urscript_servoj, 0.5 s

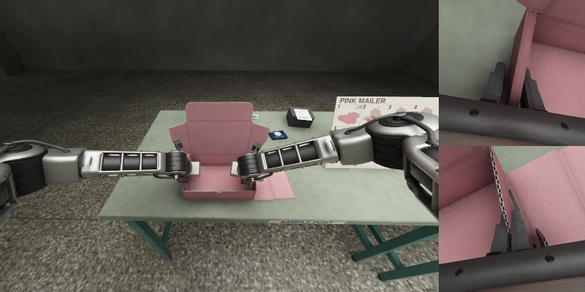R joints 82 23 -119 97 -137 65 -72, 490 -106 23, 49 -11 -86, -22 -97 0, 2. L joints 70 33 -103 99 -143 64 -96, 498 123 25, 50 1 -87, 0 -100 -1, 21. Torso joints 449. Base. Head 0 43. Camera 119 0 527, 73 0 -68, 0 -100 0
servoj([1.4232, 0.4001, -2.0710, 1.6899, -2.3852, 1.1383, -1.2530]) # right
rq_move(250) # right
servoj([1.2235, 0.5815, -1.7908, 1.7246, -2.4927, 1.1168, -1.6825]) # left
rq_move(206) # left
set_torso([0.449])
set_base([0.000, 0.000, 0.0000])
set_head([0.0002, 0.7512])

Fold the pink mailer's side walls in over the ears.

servoj([1.4077, 0.3963, -2.0793, 1.6693, -2.3925, 1.1204, -1.2543]) # right
rq_move(254) # right
servoj([1.2001, 0.5271, -1.8224, 1.6580, -2.5259, 1.1379, -1.6818]) # left
set_torso([0.447])
set_head([0.0013, 0.7492])
